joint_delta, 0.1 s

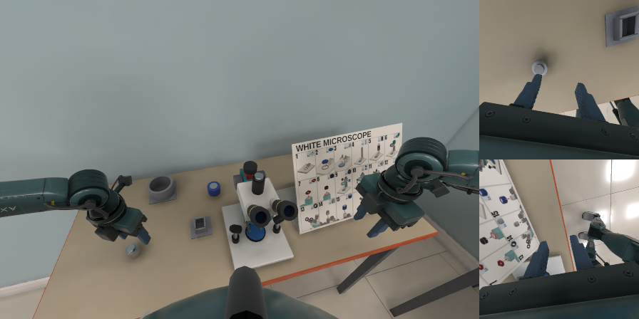R joints 97 70 -110 121 -95 76 -54, 371 -297 184, 0 1 -100, -96 -27 0, 37. L joints 89 69 -117 122 -107 63 45, 361 286 115, 6 -4 -100, -21 -98 3, 57. Torso joints 458. Base. Camera 113 2 614, 75 2 -66, 2 -100 0

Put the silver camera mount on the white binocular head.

R499500499500499499500500 L485496473434513488544500 B500500500
